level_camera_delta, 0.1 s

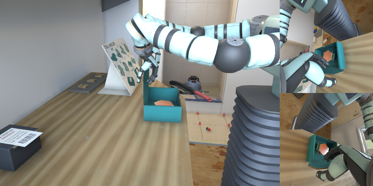R 52 234 1032, -34 94 4, 58 24 -78, 40, tips 13 13 104, 18 66 105, 3 65 105. L 19 235 759, -34 94 3, -74 -25 -62, 40, tips 13 -13 105, 18 -66 105, 4 -65 105. Base. Camera 416, 0 35 94, 100 0 0

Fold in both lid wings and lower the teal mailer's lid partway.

R500511500500500500501t500500500i500500500m500500500 L500511500500500500501t500500500i499499500m500500500 B500500500
